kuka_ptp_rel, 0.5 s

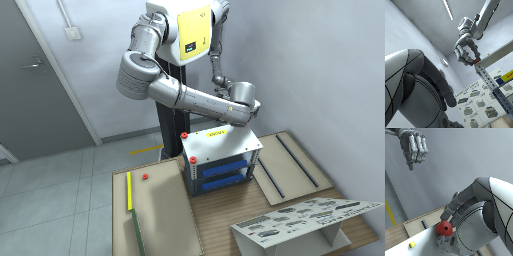R joints 78 63 -96 99 -51 41 113, 535 -131 276, 0 0 -100, -7 100 0, 22, tips 15 31 134, 26 71 135, 7 69 135, -11 47 60. L joints -26 30 -44 122 28 22 -26, 369 80 163, 75 -52 -42, -34 24 -91, 19, tips 12 -8 134, 22 -42 120, 5 -43 116, -11 -41 115. Torso joints 935. Base. Camera 825 -733 871, -50 50 -71, 72 70 -2

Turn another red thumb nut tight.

R: PTP_REL {A1 3.76, A2 -14.18, A3 0.64, A4 -17.51, A5 1.38, A6 37.23, A7 -45.43}
R: GRIP(32.9)
R: SET_thumb({thumb_x -1.0, thumb_y -4.1, thumb_z -0.4})
R: SET_index({index_x -1.1, index_y 5.4, index_z 0.5})
R: SET_middle({middle_x 0.0, middle_y 6.5, middle_z 0.4})
R: SET_ring({ring_x 0.1, ring_y -3.2, ring_z 9.8})
L: PTP_REL {A1 -0.22, A2 -0.03, A3 0.08, A4 0.44, A5 -0.08, A6 -0.30, A7 -0.09}
SET_torso({t1 -2.0})
